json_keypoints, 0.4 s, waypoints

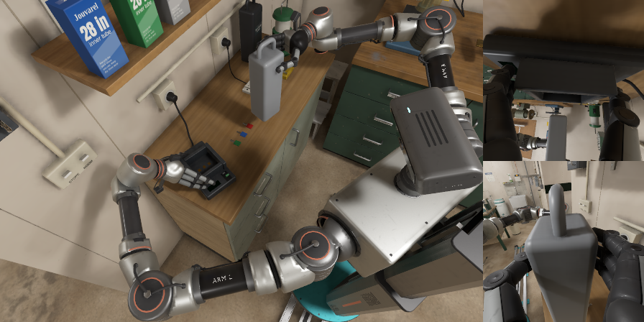R 570 6 1227, -10 99 -13, 100 10 0, 71, tips 0 -46 145, 23 43 146, 0 43 146, -23 43 147. L 538 354 966, 6 -68 -73, 100 9 -1, 126, tips 0 76 145, 23 -74 147, 0 -74 146, -23 -103 129. Base. Camera 30 458 1761, 46 -27 -85, -57 -82 -5
{"right": {"points": [581.5, -112.5, 1242.0, 524.2, 1.4, 1226.9, 615.1, 10.5, 1226.9], "thumb": [0.0, -45.8, 144.6], "index": [23.0, 43.2, 146.4], "middle": [0.0, 43.3, 146.3], "ring": [-23.0, 43.3, 146.6]}, "left": {"points": [531.0, 435.4, 1053.7, 610.6, 360.4, 965.5, 465.1, 347.3, 966.4], "thumb": [0.0, 75.8, 144.9], "index": [23.0, -73.6, 146.9], "middle": [0.0, -73.9, 146.3], "ring": [-23.0, -102.6, 129.1]}, "base": [0.0, 0.0, 0.000]}

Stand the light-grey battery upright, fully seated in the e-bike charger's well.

{"right": {"points": [566.5, -22.0, 1243.6, 517.6, 93.2, 1229.6, 593.8, 100.2, 1229.8], "thumb": [0.0, -5.0, 133.8], "index": [23.0, 18.8, 142.4], "middle": [0.0, 18.9, 142.3], "ring": [-23.0, 19.6, 143.4]}, "left": {"points": [528.2, 436.3, 1052.1, 604.0, 361.0, 964.0, 466.4, 348.6, 964.6], "thumb": [0.0, 69.1, 145.7], "index": [23.0, -65.7, 148.1], "middle": [0.0, -66.8, 147.3], "ring": [-23.0, -102.6, 129.2]}, "base": [0.0, 0.1, 0.000]}
